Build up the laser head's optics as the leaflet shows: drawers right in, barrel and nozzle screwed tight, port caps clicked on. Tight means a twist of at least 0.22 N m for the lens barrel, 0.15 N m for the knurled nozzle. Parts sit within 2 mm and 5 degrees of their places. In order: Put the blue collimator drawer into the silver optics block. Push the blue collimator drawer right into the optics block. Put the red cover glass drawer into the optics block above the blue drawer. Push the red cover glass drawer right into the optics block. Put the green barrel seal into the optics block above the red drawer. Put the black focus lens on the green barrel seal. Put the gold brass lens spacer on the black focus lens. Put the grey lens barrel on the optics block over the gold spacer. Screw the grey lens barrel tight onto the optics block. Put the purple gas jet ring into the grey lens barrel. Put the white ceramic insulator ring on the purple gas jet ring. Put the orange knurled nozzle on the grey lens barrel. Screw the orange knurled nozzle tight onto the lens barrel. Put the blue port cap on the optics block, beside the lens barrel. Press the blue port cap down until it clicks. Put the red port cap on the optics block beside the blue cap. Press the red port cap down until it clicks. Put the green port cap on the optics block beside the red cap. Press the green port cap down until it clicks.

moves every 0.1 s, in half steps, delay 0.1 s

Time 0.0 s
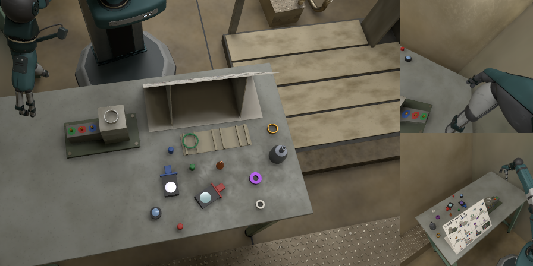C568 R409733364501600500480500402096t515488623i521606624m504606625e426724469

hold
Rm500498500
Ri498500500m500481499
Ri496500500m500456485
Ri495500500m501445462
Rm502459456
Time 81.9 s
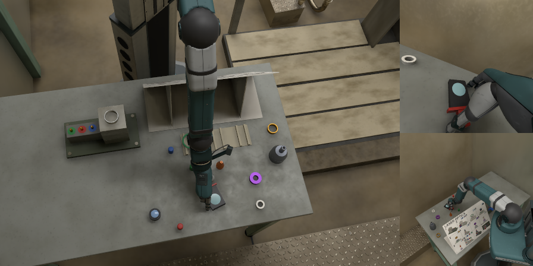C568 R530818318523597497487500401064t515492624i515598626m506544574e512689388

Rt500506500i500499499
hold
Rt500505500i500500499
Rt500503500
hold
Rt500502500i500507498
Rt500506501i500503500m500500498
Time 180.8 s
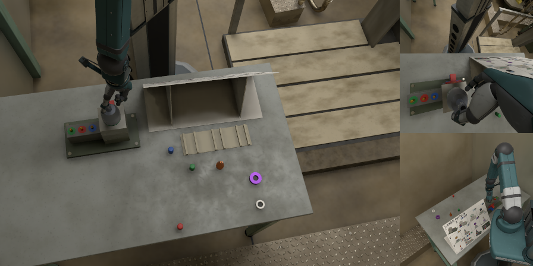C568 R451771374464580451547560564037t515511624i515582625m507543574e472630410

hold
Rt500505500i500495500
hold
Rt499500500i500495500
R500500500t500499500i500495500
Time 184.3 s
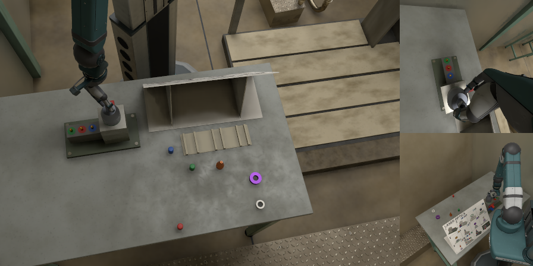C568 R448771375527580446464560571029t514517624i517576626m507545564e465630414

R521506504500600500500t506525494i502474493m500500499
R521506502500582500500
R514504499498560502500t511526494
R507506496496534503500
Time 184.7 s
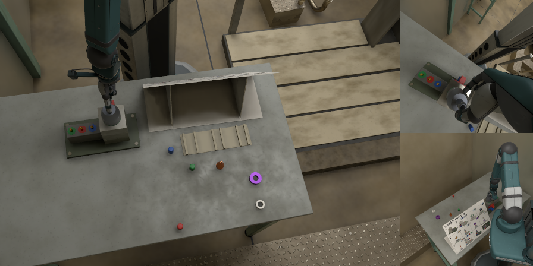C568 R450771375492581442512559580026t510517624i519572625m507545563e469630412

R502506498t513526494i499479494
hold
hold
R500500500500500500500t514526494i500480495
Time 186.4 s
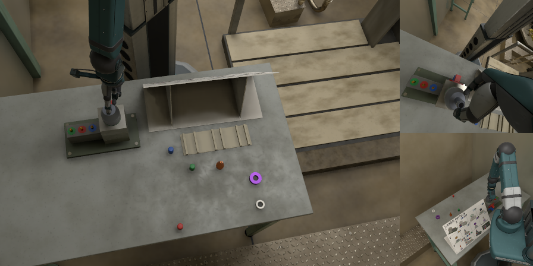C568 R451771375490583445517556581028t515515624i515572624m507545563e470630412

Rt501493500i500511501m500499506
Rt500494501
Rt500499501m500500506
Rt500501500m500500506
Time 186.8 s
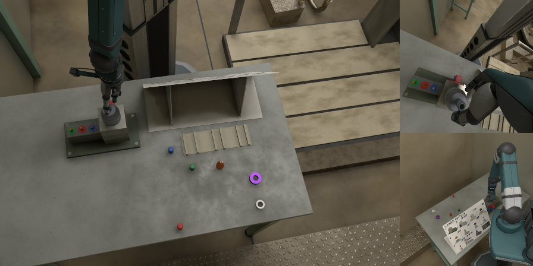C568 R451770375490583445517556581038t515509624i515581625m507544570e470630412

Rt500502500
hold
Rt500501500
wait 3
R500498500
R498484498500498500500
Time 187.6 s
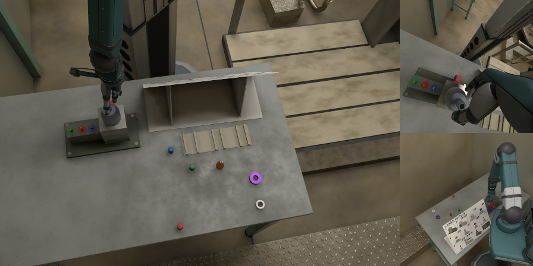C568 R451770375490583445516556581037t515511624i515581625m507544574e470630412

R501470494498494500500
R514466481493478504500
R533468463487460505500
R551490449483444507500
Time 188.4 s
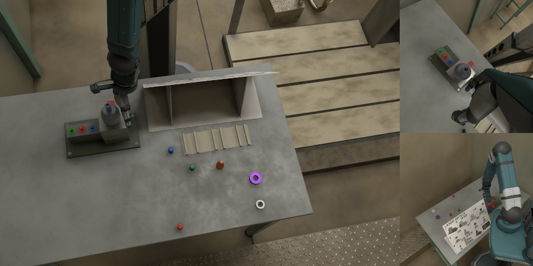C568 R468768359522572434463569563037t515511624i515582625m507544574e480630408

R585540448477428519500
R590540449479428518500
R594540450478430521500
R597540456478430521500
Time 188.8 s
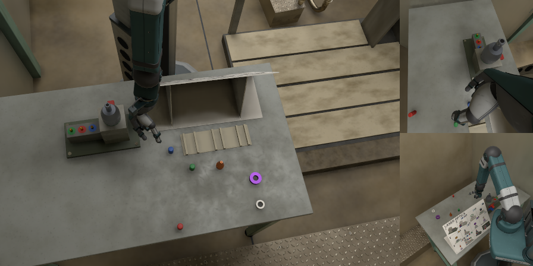C568 R487776347547567443430568522037t515511624i515582625m507544574e489640399

R602538459476430523500
R607538464476432523500
R610538470475432526500
R613538475473434526500
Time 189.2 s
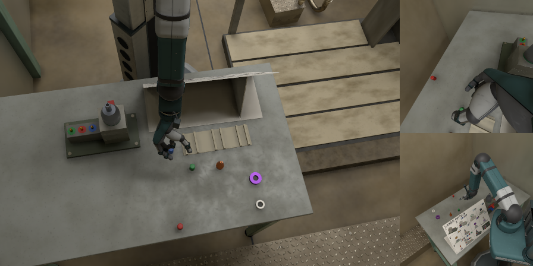C568 R509784339561568460421554471037t515511624i515582625m507544574e501651393

R616538481473434526500
R620536486471434528500
R622538490469436529500
R620542496471442526500
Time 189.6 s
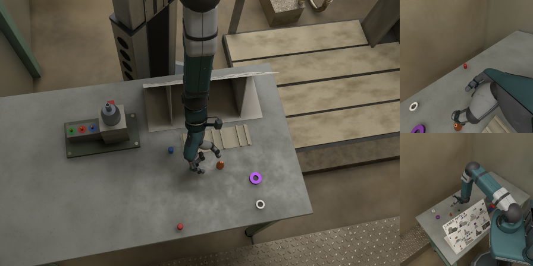C568 R538794335561576478443523421037t515511624i515582625m507544574e516663391

R610544500472448524500
R592544502477460517500
R570544502484472511500
R546538503491484506500
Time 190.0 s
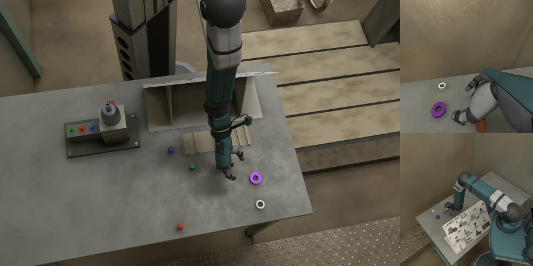C568 R557803335555582484469502405037t515511624i515582625m507544574e527676392

R527530501496492503500
R512518500498496500500
hold
hold
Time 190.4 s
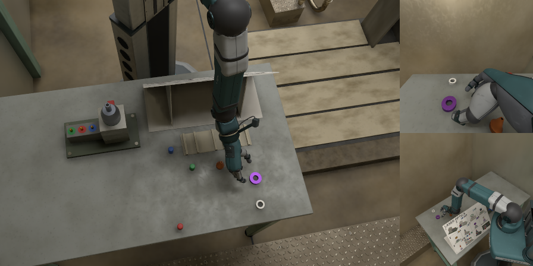C568 R561808336555582484473500404037t515511624i515582625m507544574e529681393

R500500500
hold
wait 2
R513508495t500498500i501503500
R526520489500496498500
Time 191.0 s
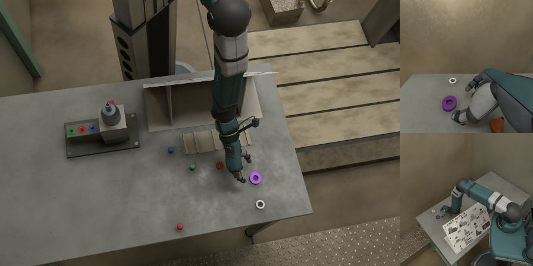C568 R563809335555582485473500404038t515511624i515583625m507544574e529682393

R534534487
R536542489500494500500
R529536490
R517524494
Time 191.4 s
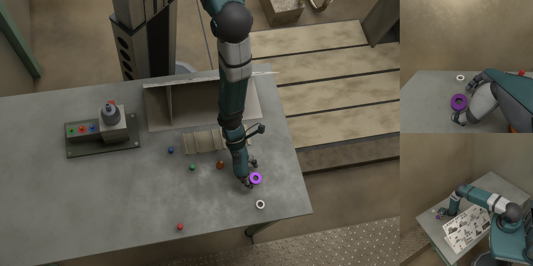C568 R569816332556582486476500403040t515510624i516584625m507544574e532692395

R508512498
hold
R500500500500500500500
R500500500
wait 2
Rt500511500i500494500
hold
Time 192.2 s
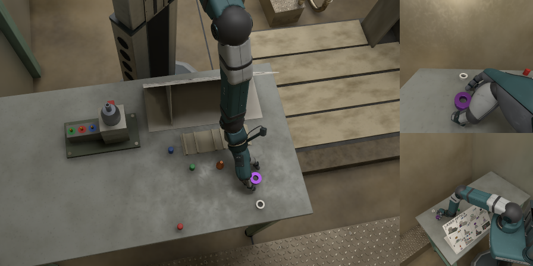C568 R570818332556582487477500403039t515510624i516584625m507544574e533694395

Rt500505500i500494501
Rt500502500i500495501
Rt500502500i500496500
Rt500501500i500498500
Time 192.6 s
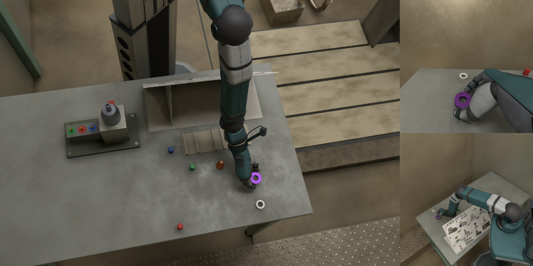C568 R570818332556582487477500403027t515518624i516576626m507544574e533694395

Rt500506499i500494499m500500499
Rt500510498i500489498m500500497
Rt501513498i501487498
Rt501510498i501490498m500500497
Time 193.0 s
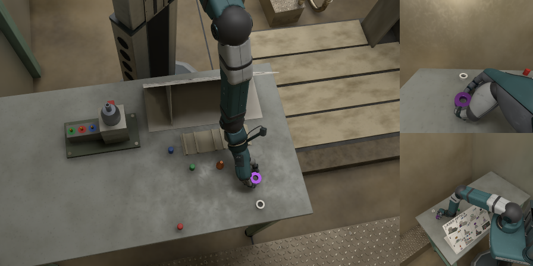C568 R570818332556582487477500403022t515521624i515572625m507544571e533694395

Rt501509499i501491499m500500497
Rt501506499i501494499m500500497
Rt500504500i500496500m500500497
Rt500503500i500497500m500500497
Rt500502500i500498500m500500499
R498492500t501506499i501494499m500500501
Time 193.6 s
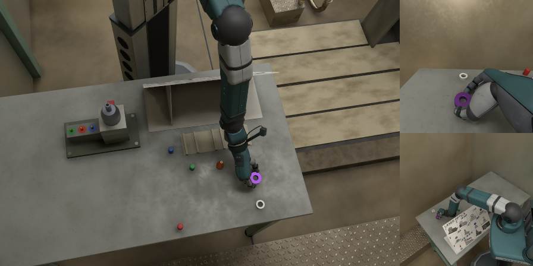C568 R570818332556582487477500403023t515521624i515573626m507544566e533694395

R496474499t501510498i501490498m500500501
R487452498500502500500t501512498i501489498m500500498
R475430497500504500500t501513498i501488498
R460412496500506500500m500500497
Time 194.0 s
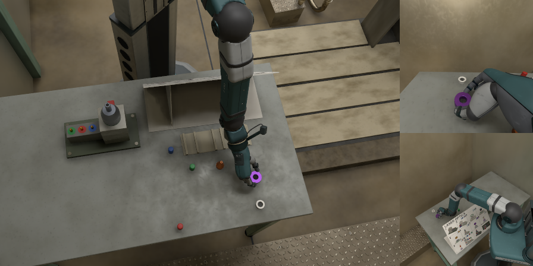C568 R568810332556582486475500403022t515522624i515573625m507544566e531683394

R445398493500510500500m500501498
R433392493500512500500i501487497m500501498
R426394497500514500500
R420400498500514500500
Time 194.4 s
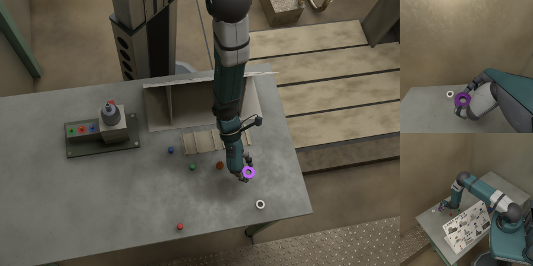C568 R553785330555581480466499406022t515522624i515572625m507545563e523661394

R412404499502516500500
R405412503502518500500
R397420506500520500500
R390432512500520500500
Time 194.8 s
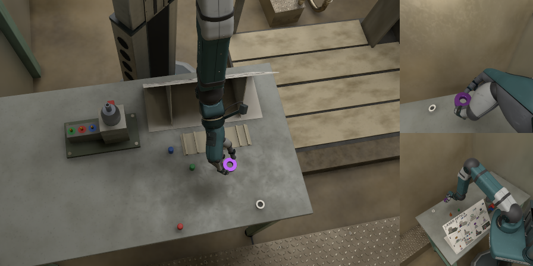C568 R535768331552581474456500410022t515522625i515572625m507545563e511642399

R383442517502522502500
R378452523502524502500
R375462529500526500500
R375474538500526500500
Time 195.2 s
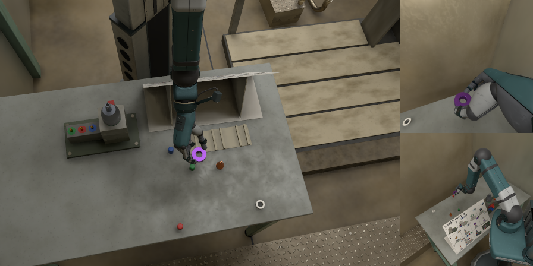C568 R510756335547582466441500419022t515522625i515572625m507545563e498630406

R374482544500526500500
R378488551500528500500
R379492559500528500500
R381498567502528502500t500512498
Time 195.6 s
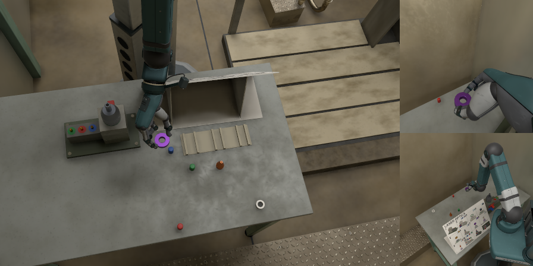C568 R484752345539581457426500433022t515522625i515572625m507545563e485625411

R384502574502530502500
R393504579500530500500
R404506579500528500500
R419512572500524500500
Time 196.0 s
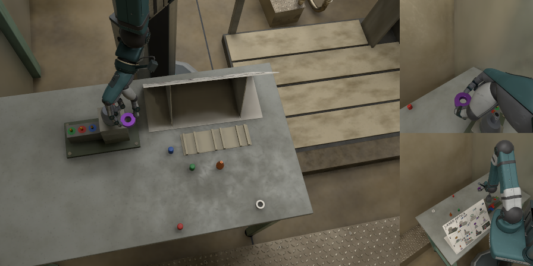C568 R459752362528582449412500452022t514521625i515572625m507545563e473624416

R437522562500520500500
R456528546500514500500
R474528524500508502500
R488522511
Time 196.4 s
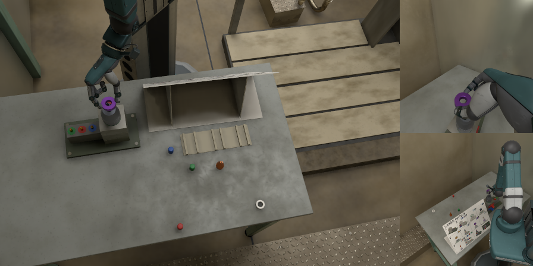C568 R450757371522582446407500462022t514521625i515572625m507545563e465629416

R495512505502502500500
hold
hold
hold
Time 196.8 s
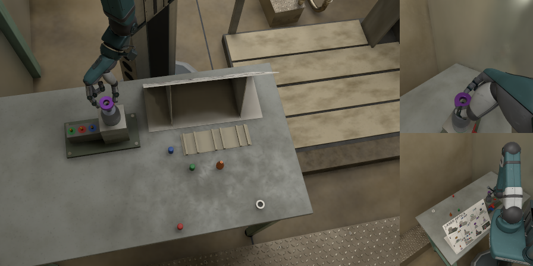C568 R449759372522582447407501463022t514521625i515572625m507545563e464630415

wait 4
R500500500
R500502500
R502504502
R502504502498500500500
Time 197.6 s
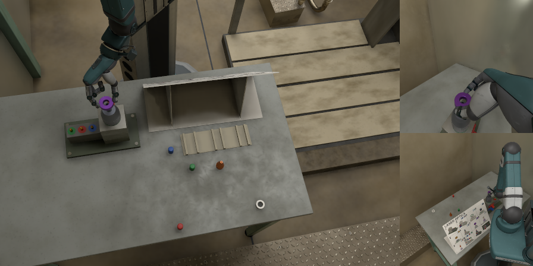C568 R449760372522582447407501463022t514521625i515572625m507545563e464630415

R500506500
R500508500
R500510500
R500510500
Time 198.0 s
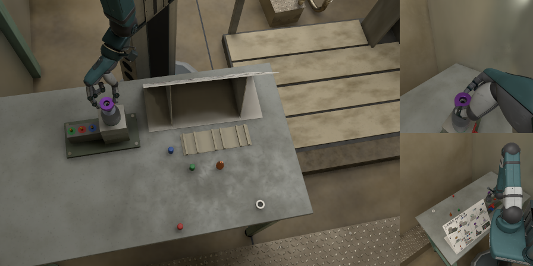C568 R449762372521582446407500463022t515521625i515572625m507545563e463632414

R500510500
R500512500
R500512500
R500510500
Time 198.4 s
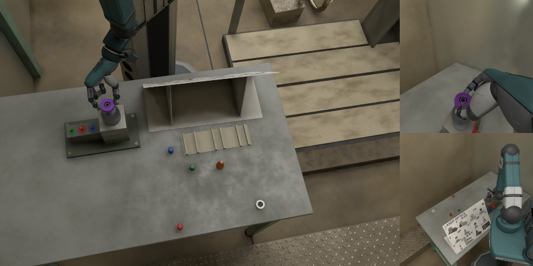C568 R449764372521582446407500463022t514521625i515572625m507545563e462635412

R500510500
R500510502
R500510500
R500510500
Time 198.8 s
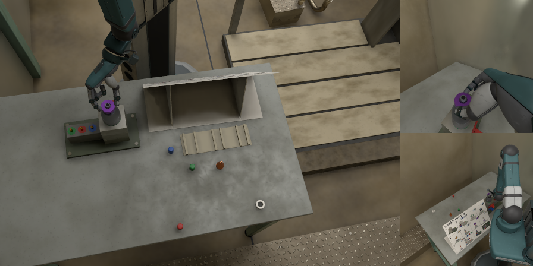C568 R449766372521582446407500463022t514521625i515572625m507545563e461637411

R500510500
R500510500
R500510500
R500510500
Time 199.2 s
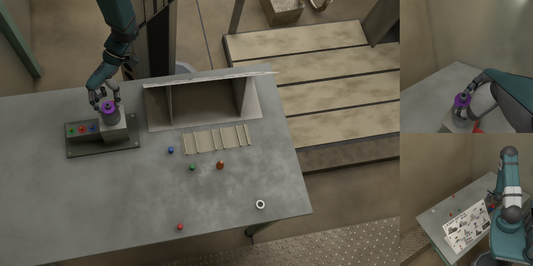C568 R449769372522582446407500463022t514521625i515572625m507545563e461639409

R500508502t500513497i502489498
hold
hold
hold
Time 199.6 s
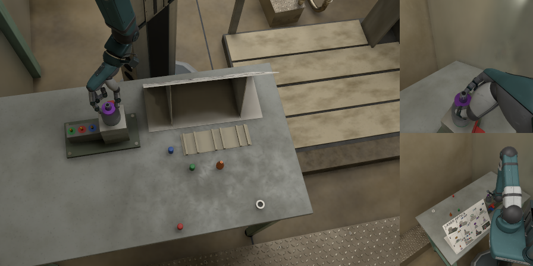C568 R449769372521582446407500463022t514522624i516572625m507545563e460640409

Rt500506499i500494499
Rt501500500i499500500
Rt500498500i500502500
Rt500496500i500504500
Rt500490500i501509500m500499503
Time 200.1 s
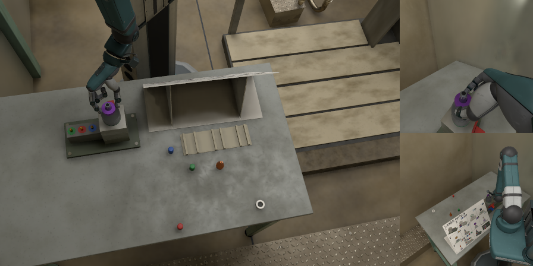C568 R449769372521582446407500463026t514519624i515575625m507545563e460640409

Rm500499507
Rt501494500i500505500m500498507
Rm500499507
Rm500500505
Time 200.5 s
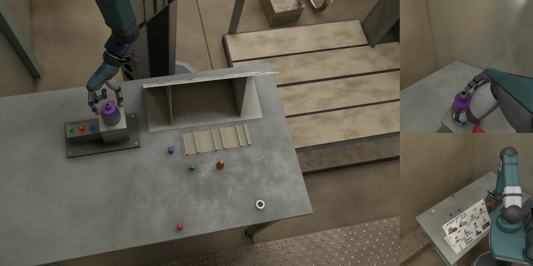C568 R449769372521582446407500463037t515511624i515582625m507543570e460640409

hold
R500490498
R501472496500498500500
R511454484500494500500
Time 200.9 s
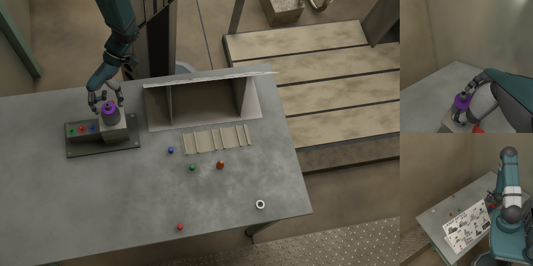C568 R449768372521582446407500463037t515511624i515582625m507544574e461638410

R527442462500490500500
R547450438500482500500
R570468412498476500500
R586484401498474498500
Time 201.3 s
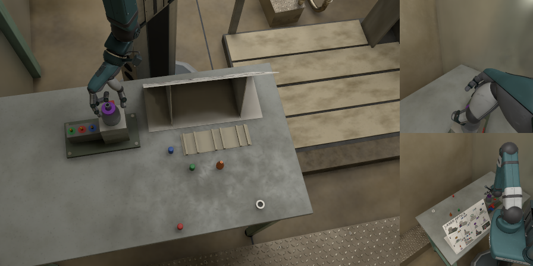C568 R459757359528581449413499451037t515511624i515582625m507544574e472629412

R597494403500472498500
R604500410500472498500
R612504416498474498500
R617508423498474498500
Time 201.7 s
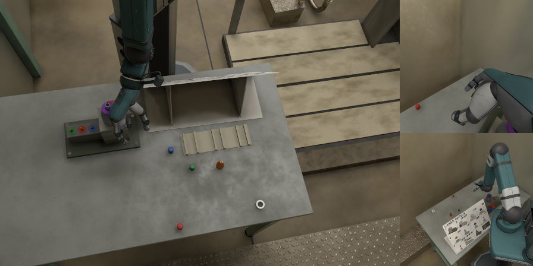C568 R477756342537581455423500437037t515511624i515582625m507544574e485631406

R620512429498474498500
R622518437498476498500
R623526444498476498500
R625536452498476498500
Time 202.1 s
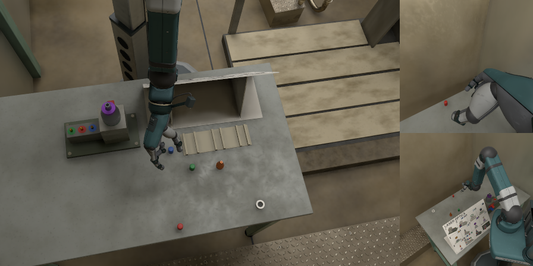C568 R503759327546580461436500423037t515511624i515582625m507544574e498638400

R624548459500478498500
R622558465500480498500
R617570474498480498500
R610580480498482498500
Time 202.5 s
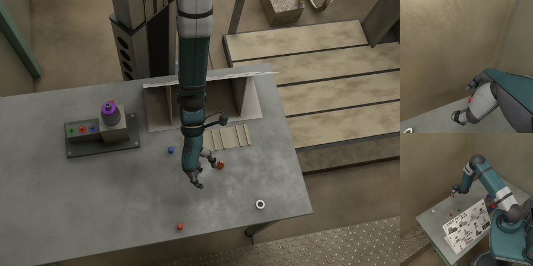C568 R533772318553580470451500413037t515511624i515582625m507544574e511652394

R605588485498484498500
R596594489500484498500
R584594493500486498500
R572588494498490498500
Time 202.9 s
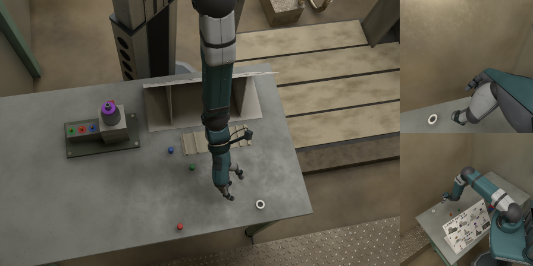C568 R554792315557579477462500408037t515511624i515582625m507544574e522672391

R556578495498492498500
R538562496500494500500
R522544498500496500500
R510528500
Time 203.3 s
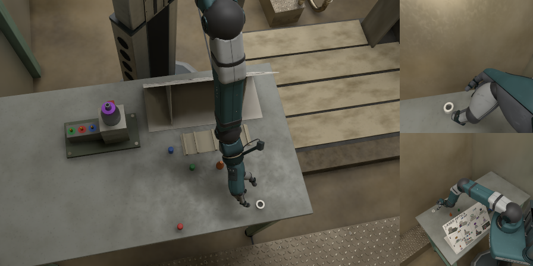C568 R563804314558579479466500406037t515511624i515582625m507544574e527688392

R504514499
hold
R500500500
hold
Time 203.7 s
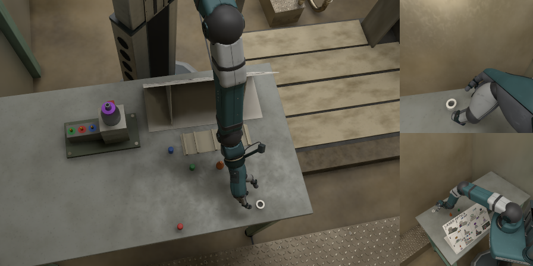C568 R564807314558579479466500406037t515511624i515582625m507544574e527690392

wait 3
R509512492500498500500t500503500i500497500
R519526484t501512499i501489499m500500499
R529540482500496500500t500504500i500496500m499500500
R533544483500496500500t501514498i501487498m500500498
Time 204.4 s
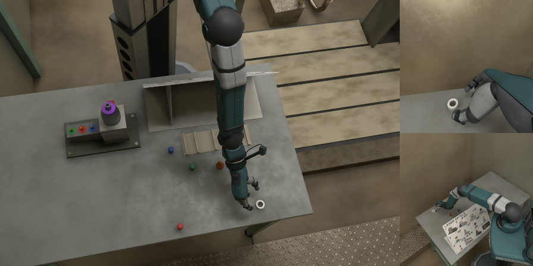C568 R567811312558579480468500405028t516517624i516576625m507544573e528698394

R526536489500496500500t499497500i499503500m500500501
R517524494
R508514498t499493501
hold
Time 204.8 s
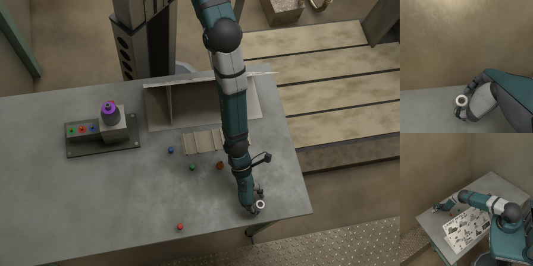C568 R573818310559579482470500405028t515517624i515577625m506544574e528708397

R500500500
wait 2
Rt500506500i500490500
hold
Ri501495500
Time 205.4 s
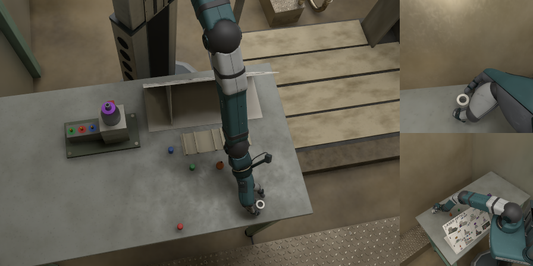C568 R573818310559579481470500405023t516519625i515571625m506544574e528708397

Rt499505500i500497500
Rt499504500
Rt500504500
Rt500503499i501497499
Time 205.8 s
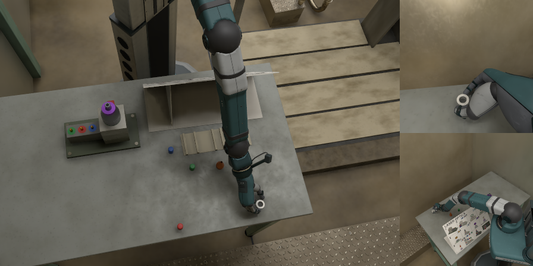C568 R573818310559579481470500405018t516523625i515568625m506544574e528708397

Rt500507499i501493499m500500498
Rt500511498i501489498m500500497
Rt500507499i501493499m500500497
Ri501493499m500500497
